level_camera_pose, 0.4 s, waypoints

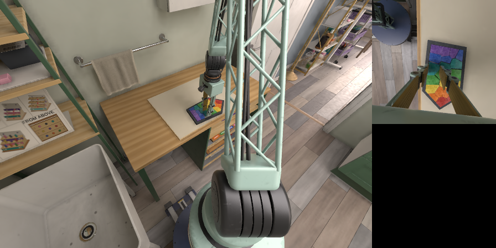R 136 714 701, 0 100 0, -49 0 87, 39. Base. Camera 785, 0 77 63, 100 0 0
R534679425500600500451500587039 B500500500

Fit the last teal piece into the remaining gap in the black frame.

R534681425500600500451500587025
